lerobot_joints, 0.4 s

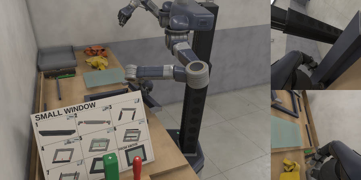R joints 90 80 -50 115 108 -81 -42, 395 -300 333, 42 -8 -90, 47 87 14, 4, tips 15 37 124, 24 56 125, 6 57 125, -10 40 66, -21 39 60. L joints 96 79 -106 110 118 -90 -146, 254 263 93, 24 -41 -88, 87 50 0, 24, tips 15 -27 124, 23 -66 126, 6 -66 125, -10 -43 56, -22 -41 51. Torso joints 625. Base. Camera 276 1322 749, 2 -86 -51, -100 -1 -1
{"right_j1.pos": 90.3, "right_j2.pos": 79.7, "right_j3.pos": -50.1, "right_j4.pos": 115.2, "right_j5.pos": 107.9, "right_j6.pos": -80.7, "right_j7.pos": -41.6, "right_grip.pos": 4, "right_thumb_x.pos": 15.4, "right_thumb_y.pos": 37.1, "right_thumb_z.pos": 124.4, "right_index_x.pos": 24.1, "right_index_y.pos": 55.9, "right_index_z.pos": 125.2, "right_middle_x.pos": 6.3, "right_middle_y.pos": 56.5, "right_middle_z.pos": 125.0, "right_ring_x.pos": -9.6, "right_ring_y.pos": 40.1, "right_ring_z.pos": 66.0, "right_little_x.pos": -21.3, "right_little_y.pos": 39.1, "right_little_z.pos": 59.7, "left_j1.pos": 95.7, "left_j2.pos": 78.5, "left_j3.pos": -105.6, "left_j4.pos": 110.4, "left_j5.pos": 118.0, "left_j6.pos": -89.7, "left_j7.pos": -146.2, "left_grip.pos": 25, "left_thumb_x.pos": 15.1, "left_thumb_y.pos": -26.9, "left_thumb_z.pos": 123.8, "left_index_x.pos": 23.1, "left_index_y.pos": -66.0, "left_index_z.pos": 125.8, "left_middle_x.pos": 6.0, "left_middle_y.pos": -66.1, "left_middle_z.pos": 124.8, "left_ring_x.pos": -10.2, "left_ring_y.pos": -42.9, "left_ring_z.pos": 55.6, "left_little_x.pos": -22.0, "left_little_y.pos": -41.5, "left_little_z.pos": 50.6, "t1.pos": 625.1, "forward.pos": 0.0, "left.pos": 0.0, "turn_left.pos": 0.0}

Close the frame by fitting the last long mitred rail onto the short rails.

{"right_j1.pos": 90.3, "right_j2.pos": 79.8, "right_j3.pos": -50.0, "right_j4.pos": 115.2, "right_j5.pos": 108.0, "right_j6.pos": -80.8, "right_j7.pos": -41.5, "right_grip.pos": 5, "right_thumb_x.pos": 15.2, "right_thumb_y.pos": 36.3, "right_thumb_z.pos": 124.2, "right_index_x.pos": 24.1, "right_index_y.pos": 56.0, "right_index_z.pos": 125.3, "right_middle_x.pos": 6.2, "right_middle_y.pos": 56.8, "right_middle_z.pos": 125.1, "right_ring_x.pos": -9.6, "right_ring_y.pos": 40.1, "right_ring_z.pos": 66.1, "right_little_x.pos": -21.1, "right_little_y.pos": 39.2, "right_little_z.pos": 59.8, "left_j1.pos": 94.6, "left_j2.pos": 75.5, "left_j3.pos": -112.9, "left_j4.pos": 108.4, "left_j5.pos": 110.5, "left_j6.pos": -91.0, "left_j7.pos": -155.9, "left_grip.pos": 10, "left_thumb_x.pos": 16.8, "left_thumb_y.pos": -53.8, "left_thumb_z.pos": 113.8, "left_index_x.pos": 21.3, "left_index_y.pos": -50.3, "left_index_z.pos": 120.9, "left_middle_x.pos": 5.5, "left_middle_y.pos": -53.7, "left_middle_z.pos": 119.8, "left_ring_x.pos": -10.4, "left_ring_y.pos": -43.2, "left_ring_z.pos": 55.3, "left_little_x.pos": -21.4, "left_little_y.pos": -41.1, "left_little_z.pos": 51.0, "t1.pos": 624.5, "forward.pos": 0.0, "left.pos": 0.1, "turn_left.pos": 0.0}
